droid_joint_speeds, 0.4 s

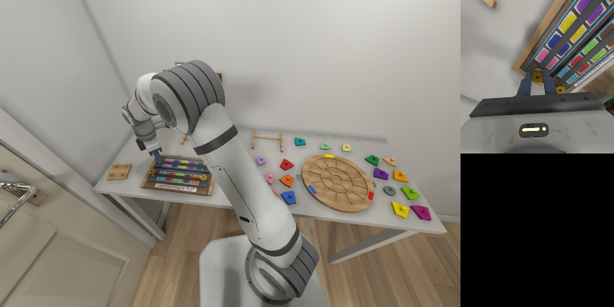R joints -39 36 90 0 54 -77, 516 373 879, 0 1 -100, -90 -44 -1, 23. Torso joints 415. Base. Camera 1 138 1444, 65 -10 -75, -15 -99 0

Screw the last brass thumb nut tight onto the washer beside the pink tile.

[0.00, 0.01, 0.01, -0.01, -0.03, 0.77, 0.87, 0.000, 0.000, 0.000, 0.000]
